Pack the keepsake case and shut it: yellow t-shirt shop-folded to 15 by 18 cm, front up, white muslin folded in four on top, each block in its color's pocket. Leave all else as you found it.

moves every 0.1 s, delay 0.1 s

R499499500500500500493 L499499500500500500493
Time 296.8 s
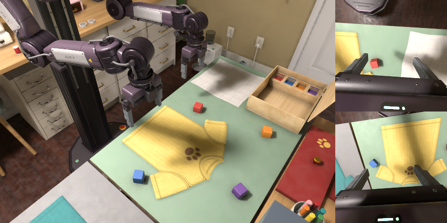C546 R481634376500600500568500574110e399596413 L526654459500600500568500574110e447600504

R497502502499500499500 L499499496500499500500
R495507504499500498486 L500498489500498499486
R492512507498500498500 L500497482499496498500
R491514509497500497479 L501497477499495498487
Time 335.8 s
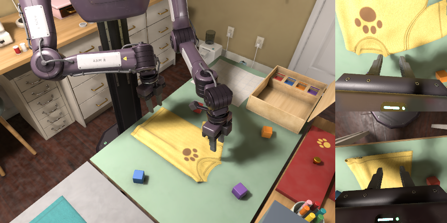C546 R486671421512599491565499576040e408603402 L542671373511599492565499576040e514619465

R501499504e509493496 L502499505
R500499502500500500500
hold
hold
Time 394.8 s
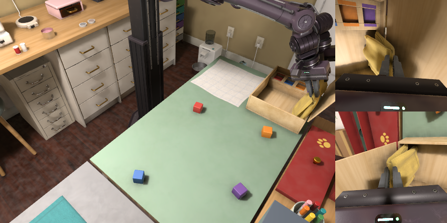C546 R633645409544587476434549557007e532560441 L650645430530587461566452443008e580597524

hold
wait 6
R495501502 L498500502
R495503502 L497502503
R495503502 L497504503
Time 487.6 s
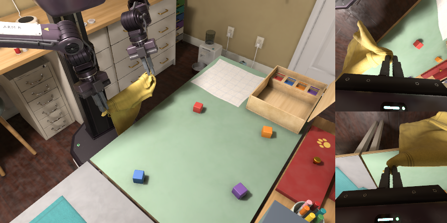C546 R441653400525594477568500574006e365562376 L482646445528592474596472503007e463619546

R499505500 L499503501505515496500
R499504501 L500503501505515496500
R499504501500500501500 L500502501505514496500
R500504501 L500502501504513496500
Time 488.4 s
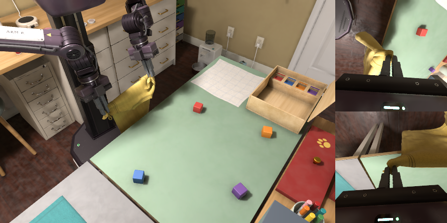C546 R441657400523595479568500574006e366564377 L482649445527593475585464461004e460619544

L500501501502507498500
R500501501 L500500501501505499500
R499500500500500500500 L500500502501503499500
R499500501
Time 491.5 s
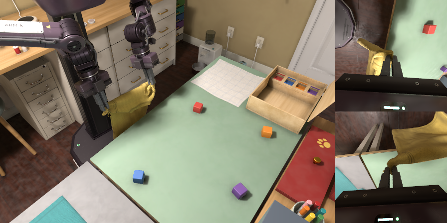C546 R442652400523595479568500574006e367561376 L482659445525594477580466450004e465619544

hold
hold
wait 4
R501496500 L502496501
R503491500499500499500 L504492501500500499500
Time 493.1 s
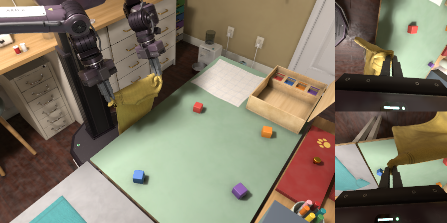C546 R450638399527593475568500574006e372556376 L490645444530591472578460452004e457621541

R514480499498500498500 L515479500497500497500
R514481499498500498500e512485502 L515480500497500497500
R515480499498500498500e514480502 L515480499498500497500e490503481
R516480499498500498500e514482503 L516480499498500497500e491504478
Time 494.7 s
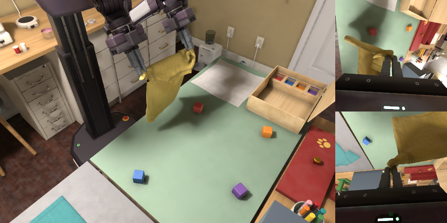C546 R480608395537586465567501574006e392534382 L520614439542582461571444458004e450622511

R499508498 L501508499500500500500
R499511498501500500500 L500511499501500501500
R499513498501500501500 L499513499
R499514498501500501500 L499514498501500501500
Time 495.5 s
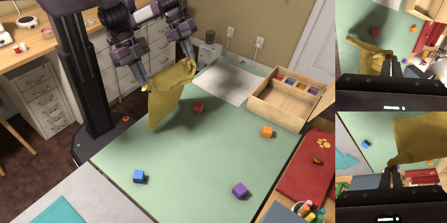C546 R480617393536587467567500574006e393540381 L521623437540584463573447457004e454623516

R495507490500500501500e494508497 L495506491
R493506488 L493505488
R492505485 L492505485
R491506484501500500500 L491505484
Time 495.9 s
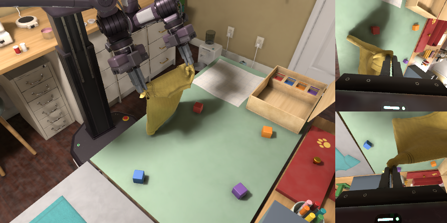C546 R479621388535588467567501574006e390542380 L519627432540584464573447457004e460623519

R490506483 L491505484
R491506483 L491505483501501500500
R492506483 L493505484
R494505484 L494505485500500501500
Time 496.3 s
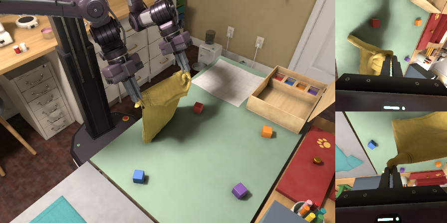C546 R475624381535588468567500574006e384544378 L516629425540584464573447457004e467622519

R495506486 L496505487
R497507489 L498506488
R500508490500500501500 L501507489
R503509490 L503509490
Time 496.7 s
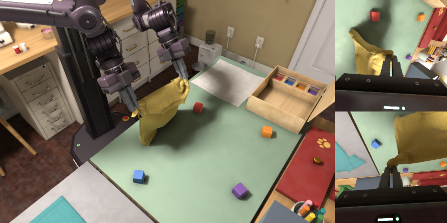C546 R473627374535588468567500574006e380546377 L514632418539585464573448457004e472620516

R505511490 L505510490501500500500
R505513489 L507511489
R506514488501500501500e510505501 L508512488
R507514488e512503503 L508512488500500501500
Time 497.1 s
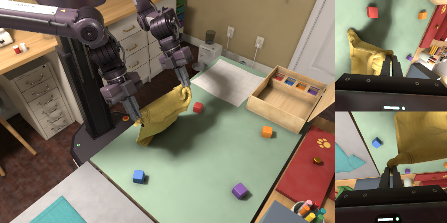C546 R475632369534589468567500574006e382548377 L516637413539585465574449456004e477618514

R508513488e511506503 L508512488
R508513489500500500500 L509512488
R507513489 L509511488501501500500
R507511490500500501500 L508510490
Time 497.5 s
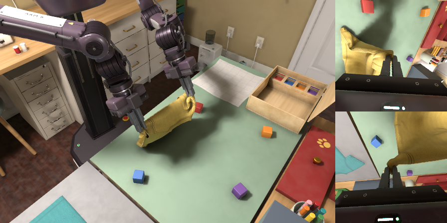C546 R479639363533589470567500574006e386551378 L520643407538586466574450456004e482616511

R506510491 L506509491
R505508493 L506507493500500500500
R502505496500501500500 L504504496
R501502498 L501502498
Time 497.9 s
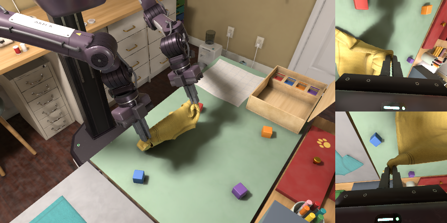C546 R482644359532590470567501574006e390553380 L524647403537586466574450455004e485614507

L500501500500500500500
R499500501
hold
R499499501
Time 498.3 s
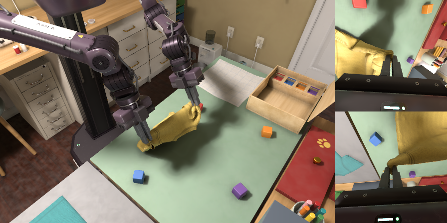C546 R483645358532590470568500573006e391554380 L524648402537587466575451455004e485613507

hold
hold
hold
R499498500
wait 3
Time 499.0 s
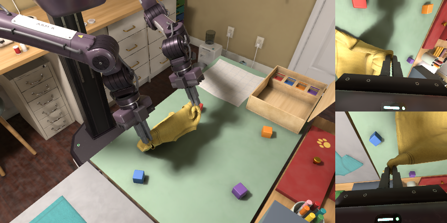C546 R483644358532590470568500573006e391554380 L524648402537587466575451455004e485613507

hold
R500504499 L501503499
R503509497499500499500 L504508497
R505514496498500498500 L507512495
R507517494498500498500 L508514493499500499500
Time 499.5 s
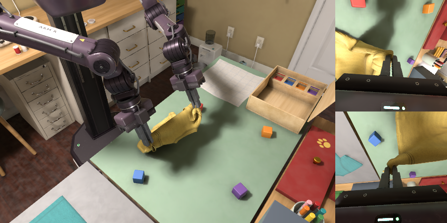C546 R484647357533589469568500573006e391555381 L526651401537587466575451455004e486613506

R508520493498500498500 L509517492
R509522492498500497500e512514508 L510520492
R509524492497500497500e514515510 L510521491499500499500
R509523492497500497500e514517511 L510520491
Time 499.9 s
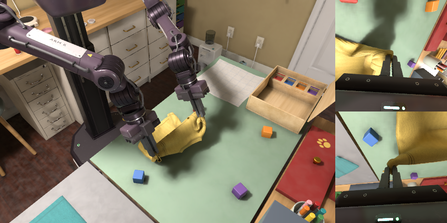C546 R488657353536587467568500573006e395561383 L530659396538586466574450456004e489610504

R509522493497500497500e515518513 L510519492499500499500
R508521493497500497500 L509518492
R507519494 L508516493
R506516495498500498500 L506514495500500499500
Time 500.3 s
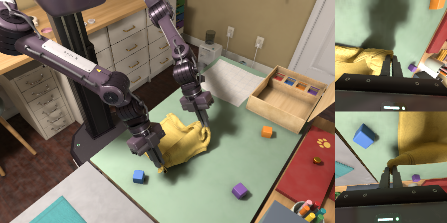C546 R493667350539584463568500574006e400568387 L535668392538585465574449456004e491607499

R504510497 L505509496
R501506498499500499510 L503505498499501500512
hold
R499500501
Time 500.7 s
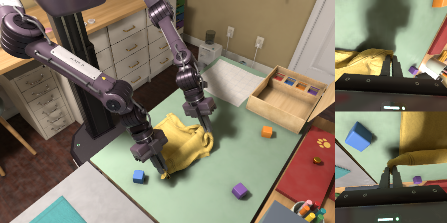C546 R495672348541583462568500574006e404573391 L537672390538585464574448456004e491605495

hold
hold
hold
hold
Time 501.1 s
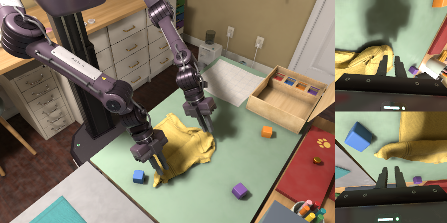C546 R495672348541583462568500574016e404573392 L537672390538585464573448456016e491605495

hold
R498498501500500499508 L499499501500500500508
hold
R498498501500500500500
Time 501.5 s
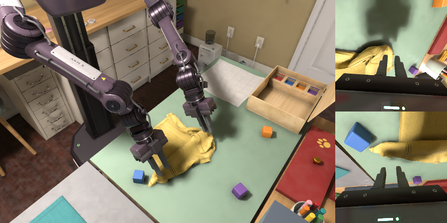C546 R495672348541583462568500574024e404573391 L537672390538585464574448456016e491605495

L498498500
R499498501
L499498501
R499497501 L499497502
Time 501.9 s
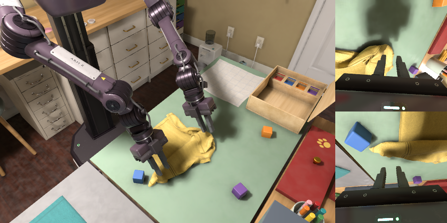C546 R495672348541583462568500574024e404573391 L537672390538585464574448456024e491605495

R497494501500499501500 L499494503
R496491502501497501500 L499491504
R495487502502495502500 L499487506501500501500
R493483502503494503500 L499484508502499501500
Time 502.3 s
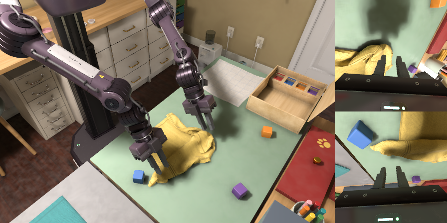C546 R494669348541584464565500576024e403571390 L537669391538585464574449456024e492606496

R492481503503493504500 L498482509502500502500
R491482504503492504506 L497483509502500502506
R492486505503491504500 L496486508502500502500
R493490506503491504512e502488499 L495490508502500502512
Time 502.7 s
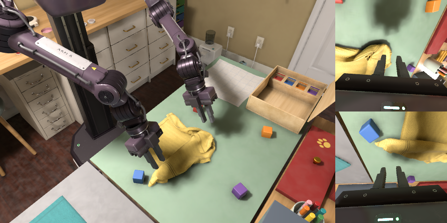C546 R491662349540587473556500583024e399565386 L536662395536587467575452455024e492607499

R493495506502491504500 L494494507502500503500
R494497507501490503500 L494497507502500503500
R493499509501489504500 L492499507502500502500
R493499510500488504500 L491500507503501502500
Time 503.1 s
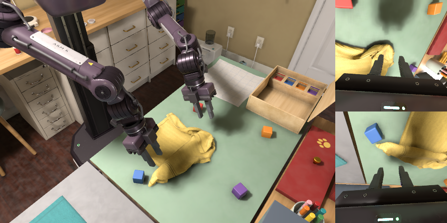C546 R489660352538590481544501590036e398561384 L534660398533590470577456453036e490608500

R493499511500487504500 L490499508503501503500
R492499511499487505500 L489498509503501503500
R492499512499486506500 L488499509504502503500
R492499514499484506500 L488500510504502504500
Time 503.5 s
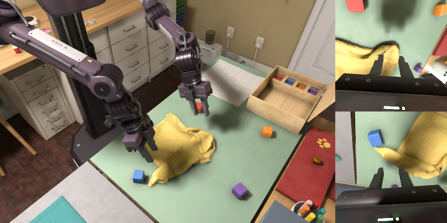C546 R486660356535593488525504597036e398558384 L530660401528592473578462450036e487610500

R492499514499484505500 L488499510504502504500
R491500514498484505500 L488499510504502503500
R492499514498484506500 L487500510504502503500
R492499514498484506500 L487500511504502504500
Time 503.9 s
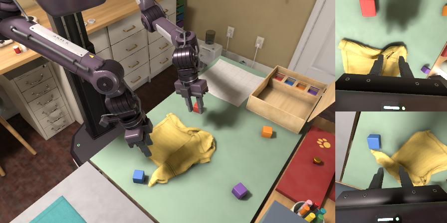C546 R483660362529595494500507600036e399555384 L525661405523595478578469445036e483612499

R491499514498483506500 L488499511504502504500
R491499515498483506500 L487499511504502503500
R492499515497484506500 L487499510504502503500
R491500514497484506500 L487499510504503503500
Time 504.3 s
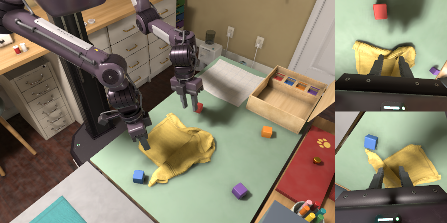C546 R480660368521598497474509596036e401552385 L519660409517597483577476441036e477614498

R493499513498484505500e506502504 L487500510504503503500
R493499512498485505500e504504504 L488499510504502503500
R492500512498486505500e507502504 L489499509503502503500
R493498512498487504500 L489499508503502503500
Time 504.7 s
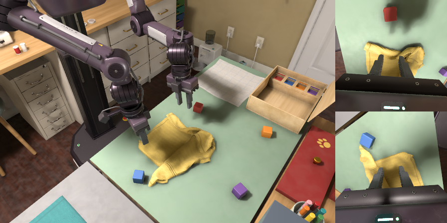C546 R477660373514599498451509587036e403551386 L514660413512599488576484437036e471616496

R493499511498488504500 L490499508503502503500
R495499510497488504500 L491499508503502502500
R495499510498490504500 L492500507503501502500
R495499508498491503500e504503503 L493500507503501502500
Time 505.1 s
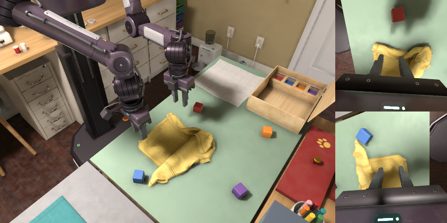C546 R474660378509600496435508576036e405549387 L510661417508599492574489434036e466617495

R496499506499493502500e502506501 L494499505502501502500
R496500506499494502500 L495499504501501501500
R497499504499496501500 L496499503
R499499503499498501500 L497499502
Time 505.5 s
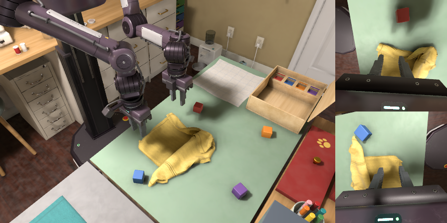C546 R473660380505600495427507568036e406550388 L508661418505600495574493433036e463617494

R499499502500499500500 L498499502501500500500
L499499501
R499499500500500500500
hold
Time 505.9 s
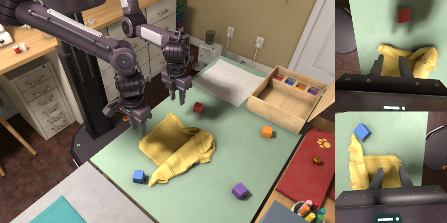C546 R473660381505600495427507567036e406549388 L508661419505600496574493433036e463617494

hold
hold
R499504502500500500497 L496503499500500501497
R499509502 L492509497
R499513502 L489514495
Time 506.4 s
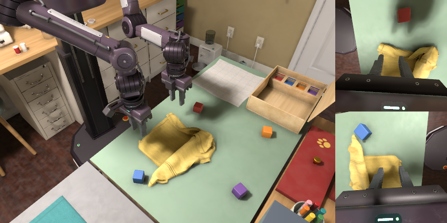C546 R473661381505600495427507568036e407550388 L507661418505600496574494433036e463617494

R499516501500500501500 L488516495
R499519502 L487518495501500501500
R500521503501500500500 L487519494
R500522503501500500500 L489519495501500501500
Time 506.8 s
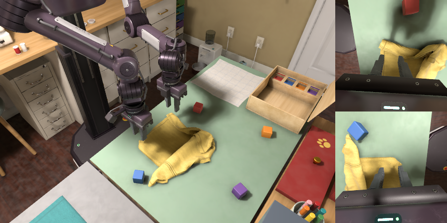C546 R473668381504600496426506567033e409555390 L502668416504600497574495433033e465617495

R499522503 L492518497
R499522503500500501500 L494517498500500501500
R499521502e507523513 L496517500
R500517503 L497517500500500501500
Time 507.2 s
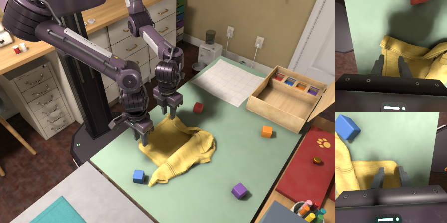C546 R473678382503600497426504568033e412563394 L499677414503600498574497433033e469616496

R499514502501500500500 L497516500
R499510502 L498513500
R499506501 L498509500500501501500
R499503501 L499503501
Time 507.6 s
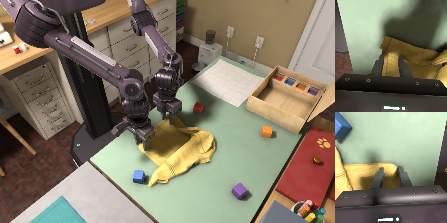C546 R474685383503600498426503567033e413569397 L498684414502600499574498433033e472615496

R498501501499500500490 L501500502500500500500
R498501501499500500490 L503500505
R499501501500500500490 L505499507
L507499509
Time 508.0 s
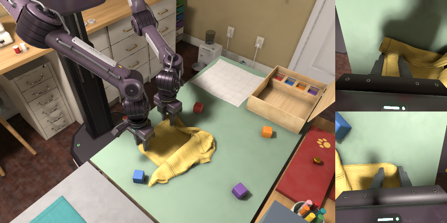C546 R474686383503600497426504567033e414570398 L499685414501600499574499432033e472615496

L509500510
R498500501499500500490 L509500511
R498500501499500500490 L509499511
R498500500500500500493 L510499511
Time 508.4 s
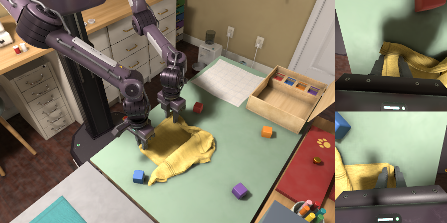C546 R474686383502600498426503567014e414570398 L503685418501600499574498432033e473616499

R499500500500500500493 L510499511
L510499511
L508500511
L507500509
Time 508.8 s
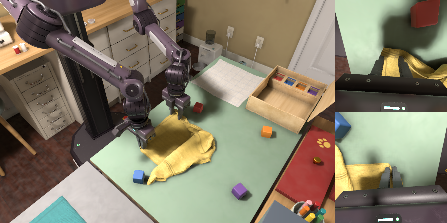C546 R474686383502600498426503567006e414570398 L507685423501600499574498433033e473617501

L506499507
L504499505
L502499504
hold
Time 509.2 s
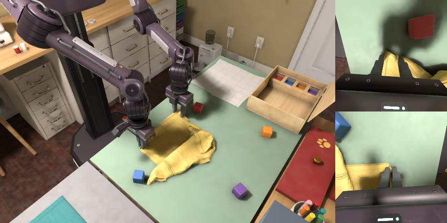C546 R474686383502600498426503567006e414570398 L510685426501600499574499433033e474617503

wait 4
L499499500
L499499499
hold
hold
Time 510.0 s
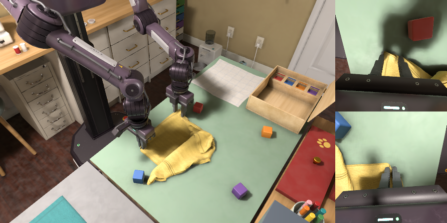C546 R474686383502600498426503567006e414570398 L511685426501600499574499433033e474617503

hold
L499501500
L498502500
L499502501
L499501501
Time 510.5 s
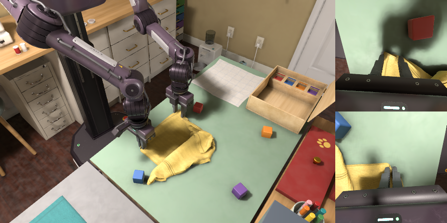C546 R474686383502600498426503567006e414570398 L510686426501600499574499432033e474617503

hold
hold
L499501501500500500492
hold
L499501501500500500492
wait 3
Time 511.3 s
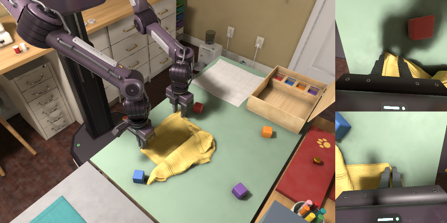C546 R474686383502600498426503567006e414570398 L510686426501600499574498432026e474617503

hold
hold
L499501501500500500493
hold
hold
L499501501500500500504
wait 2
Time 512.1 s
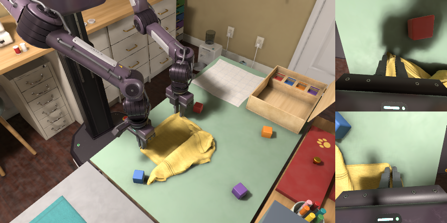C546 R474686383502600498426503567006e414570398 L511686426501600499574498432020e474617503

L499501501500500500493
hold
hold
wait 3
L499501502500500500495
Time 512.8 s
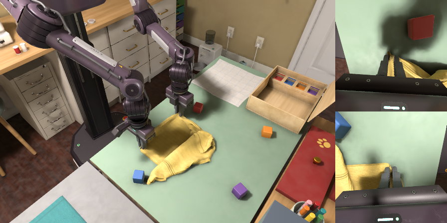C546 R474686383502600498426503567006e414570398 L511686426501600499574498432013e474617503

hold
L499501501501500500503
hold
L499501501500500500495
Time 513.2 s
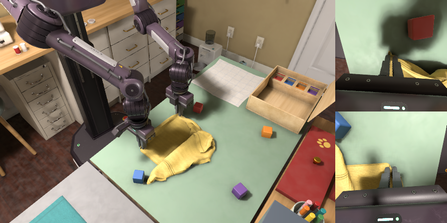C546 R474686383502600498426503567006e414570398 L511686426501600499573498432006e474617503

hold
hold
hold
hold
